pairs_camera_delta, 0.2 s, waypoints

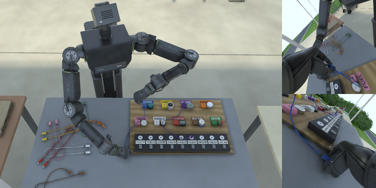R -103 370 1515, -2 49 87, 100 3 0, 3, tips 15 27 90, 15 48 91, 6 37 58, -8 34 52, -17 34 47. L -13 42 1439, -6 59 80, 97 -15 18, 1, tips 12 -30 104, 14 -50 106, 6 -38 52, -9 -35 47, -18 -35 43. Base. Camera 1436, 3 -61 -79

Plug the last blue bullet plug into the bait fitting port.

R: position x=-1 y=-38 z=-33 rotation rx=+1.9 ry=+0.8 rz=+0.4 grip=-3 thumb thumb_x=+0 thumb_y=+3 thumb_z=-1 index index_x=+0 index_y=-3 index_z=-1 middle middle_x=+0 middle_y=+0 middle_z=-2 ring ring_x=+0 ring_y=+0 ring_z=-2 little little_x=+0 little_y=+0 little_z=-2 | L: position x=+45 y=+42 z=-7 rotation rx=+1.2 ry=-2.2 rz=+0.1 grip=-1 thumb thumb_x=+1 thumb_y=-12 thumb_z=-4 index index_x=+2 index_y=+14 index_z=-5 middle middle_x=+0 middle_y=+0 middle_z=+0 ring ring_x=+0 ring_y=+0 ring_z=+0 little little_x=+0 little_y=+0 little_z=+0 | base forward=+0 left=+0 turn_left=+0.0
